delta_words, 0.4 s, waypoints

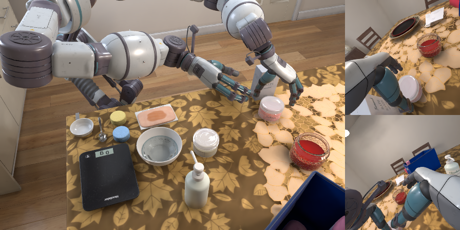R 212 564 706, 91 41 4, 10 -11 -99, 108, tips 21 -7 153, 30 122 155, 6 122 154. L 367 673 760, 0 100 1, -95 0 32, 106, tips 21 5 153, 30 -122 155, 5 -122 155. Camera 768, -1 71 71, 100 1 0

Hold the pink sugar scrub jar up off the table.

R right 0 tipaway 0 close 1t500500500i500499500m500500500 L down 31 tipaway 0 close 29t501484500i500515500m500516500
